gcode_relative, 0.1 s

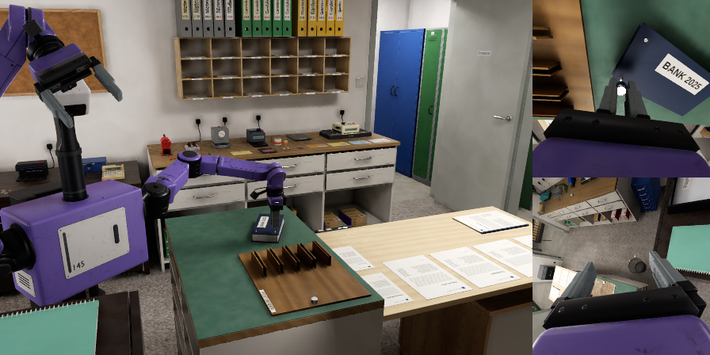R 419 -128 676, 73 13 -67, -19 -90 -38, 94. L 198 734 84, 0 0 -100, -75 66 0, 18. Base. Camera 1167 -564 782, -59 75 -30, 79 61 -1

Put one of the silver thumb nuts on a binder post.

T2 G91 G1 X-0.3 Y-0.3 Z-4.7 A0.0 B0.0 C0.0 S0.0
